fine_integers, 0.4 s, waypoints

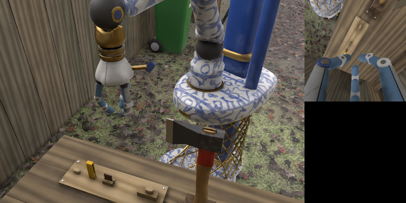R 572 100 1050, -1 0 -100, 88 48 -1, 23, tips 0 -20 146, 17 9 146, -17 10 146. Base. Camera 854 565 1441, -54 -62 -57, -75 66 -1
57246,10048,105005,-16023,-26936,62,2331,0,-2039,14613,1659,925,14607,-1711,953,14603,0,0,0

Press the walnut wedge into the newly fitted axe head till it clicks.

59268,5610,91032,-16059,-27024,148,2573,0,-2102,14623,1800,1017,14656,-1850,1049,14650,-8,-22,1
